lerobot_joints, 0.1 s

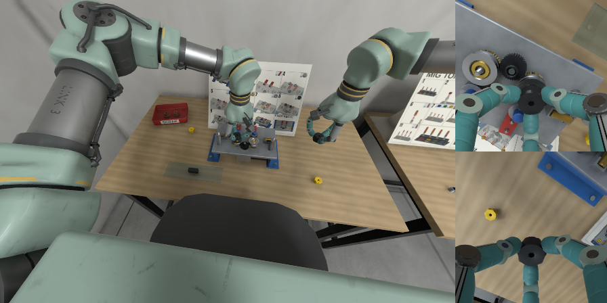R joints 121 43 -122 106 -98 90 -154, 482 -246 172, 0 0 -100, 100 3 0, 26, tips 0 -21 147, 18 11 146, -19 10 147. L joints 109 13 -113 94 -97 84 -164, 496 28 123, 0 1 -100, -84 55 0, 24, tips 0 21 145, 18 -10 145, -16 -10 145. Torso joints 316. Base. Camera 101 9 542, 59 8 -80, 14 -99 0
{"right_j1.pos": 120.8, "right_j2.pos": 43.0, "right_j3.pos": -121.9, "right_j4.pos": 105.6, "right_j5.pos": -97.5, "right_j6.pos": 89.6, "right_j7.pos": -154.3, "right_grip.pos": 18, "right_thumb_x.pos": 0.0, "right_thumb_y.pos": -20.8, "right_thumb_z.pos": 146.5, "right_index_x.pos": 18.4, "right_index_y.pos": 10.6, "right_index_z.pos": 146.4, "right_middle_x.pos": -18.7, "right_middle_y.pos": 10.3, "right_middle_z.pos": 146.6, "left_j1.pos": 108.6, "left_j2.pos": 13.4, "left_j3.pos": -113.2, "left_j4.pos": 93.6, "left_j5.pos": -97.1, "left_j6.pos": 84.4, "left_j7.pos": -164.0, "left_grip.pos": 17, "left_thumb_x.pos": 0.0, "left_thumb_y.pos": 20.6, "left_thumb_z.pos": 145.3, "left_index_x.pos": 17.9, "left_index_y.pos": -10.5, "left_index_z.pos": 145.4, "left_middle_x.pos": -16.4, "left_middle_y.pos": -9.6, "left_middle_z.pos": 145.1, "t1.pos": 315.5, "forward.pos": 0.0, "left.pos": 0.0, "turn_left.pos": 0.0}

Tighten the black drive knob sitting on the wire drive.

{"right_j1.pos": 120.8, "right_j2.pos": 43.0, "right_j3.pos": -121.9, "right_j4.pos": 105.6, "right_j5.pos": -97.5, "right_j6.pos": 89.6, "right_j7.pos": -154.3, "right_grip.pos": 7, "right_thumb_x.pos": -1.0, "right_thumb_y.pos": -12.8, "right_thumb_z.pos": 143.5, "right_index_x.pos": 7.5, "right_index_y.pos": 5.4, "right_index_z.pos": 141.4, "right_middle_x.pos": -7.7, "right_middle_y.pos": 3.3, "right_middle_z.pos": 140.6, "left_j1.pos": 108.6, "left_j2.pos": 13.4, "left_j3.pos": -113.2, "left_j4.pos": 93.5, "left_j5.pos": -97.0, "left_j6.pos": 84.7, "left_j7.pos": -162.2, "left_grip.pos": 8, "left_thumb_x.pos": 0.0, "left_thumb_y.pos": 21.6, "left_thumb_z.pos": 145.3, "left_index_x.pos": 16.9, "left_index_y.pos": -10.5, "left_index_z.pos": 145.4, "left_middle_x.pos": -16.4, "left_middle_y.pos": -8.6, "left_middle_z.pos": 145.1, "t1.pos": 315.6, "forward.pos": 0.0, "left.pos": 0.0, "turn_left.pos": 0.0}
